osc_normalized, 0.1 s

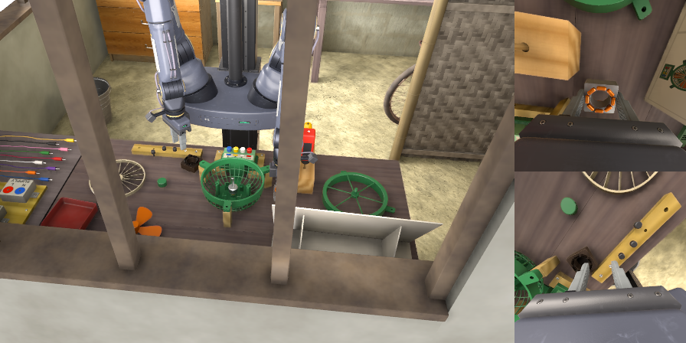R 283 -159 92, 0 0 -100, -70 -71 0, 41. L 443 217 52, 0 0 -100, 100 6 0, 56. Base. Camera 1463 226 1085, -73 -7 -68, -10 99 1

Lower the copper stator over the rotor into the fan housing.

[0.000, 0.000, 0.000, 0.000, 0.000, 0.000, 0.25, 0.002, -0.005, 0.130, 0.000, 0.000, 0.000, 0.22, 0.000, 0.000, 0.000]
